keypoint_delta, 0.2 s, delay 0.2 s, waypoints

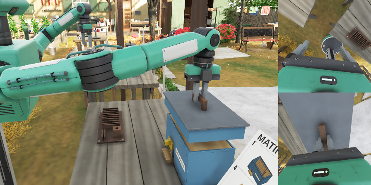R 214 296 726, 0 100 -1, 99 0 13, 16. L -337 195 1426, 0 100 0, 54 0 -84, 110. Base. Camera 576, 0 35 94, 100 1 0

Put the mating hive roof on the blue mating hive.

R499509500515501503484500499 L500500500 B500500500
